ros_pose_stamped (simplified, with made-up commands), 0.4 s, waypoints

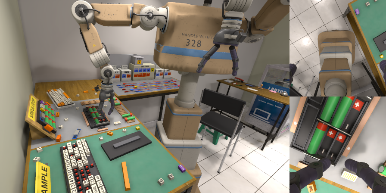R 86 -466 58, 0 0 -100, -76 65 0, 21, tips 0 -19 146, 0 19 146. L 283 -26 380, 0 0 -100, 0 -100 0, 126, tips 0 75 146, 0 -74 147. Base. Camera 827 -379 482, -91 14 -38, 10 99 11
right_pose: {position: {x: 0.0856, y: -0.4660, z: 0.0579}, orientation: {x: 0.416, y: -0.910, z: 0.001, w: 0.001}}
right_gripper: {position: 0.0211}
right_thumb: {thumb_x: 0.0000, thumb_y: -0.0191, thumb_z: 0.1457}
right_index: {index_x: 0.0000, index_y: 0.0186, index_z: 0.1464}
left_pose: {position: {x: 0.2829, y: -0.0261, z: 0.3800}, orientation: {x: -1.000, y: 0.000, z: 0.001, w: 0.001}}
left_gripper: {position: 0.1261}
left_thumb: {thumb_x: 0.0000, thumb_y: 0.0746, thumb_z: 0.1460}
left_index: {index_x: 0.0000, index_y: -0.0740, index_z: 0.1466}
base: {forward: 0.0000, left: 0.0000, turn_left: 0.000}

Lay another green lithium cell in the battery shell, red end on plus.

right_pose: {position: {x: 0.0670, y: -0.3815, z: 0.0573}, orientation: {x: 0.744, y: -0.669, z: 0.001, w: 0.000}}
right_gripper: {position: 0.0214}
right_thumb: {thumb_x: 0.0000, thumb_y: -0.0187, thumb_z: 0.1457}
right_index: {index_x: 0.0000, index_y: 0.0189, index_z: 0.1463}
left_pose: {position: {x: 0.2829, y: -0.0263, z: 0.3801}, orientation: {x: -1.000, y: 0.000, z: 0.001, w: 0.001}}
base: {forward: 0.0000, left: -0.0001, turn_left: 0.000}
